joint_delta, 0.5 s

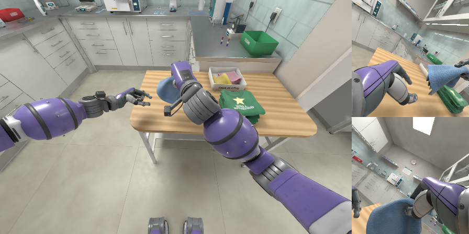R joints 56 19 -45 123 164 62 -136, 564 5 1043, 72 18 -67, 65 18 74, 2, tips 15 34 124, 16 58 124, 6 45 63, -10 43 56. L joints 85 57 -86 88 -6 19 149, 566 129 926, -3 -93 -38, -100 3 0, 16, tips 15 -25 124, 15 -69 126, 6 -44 74, -10 -40 66. Torso joints 434. Base. Head 0 52. Camera 161 0 1310, 62 0 -78, 0 -100 0

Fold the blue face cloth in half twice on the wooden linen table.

R500500500500500500500498t501515495i502487495m500499501r500499500 Lt500500500i500500500m499500500r501500500 B500500500
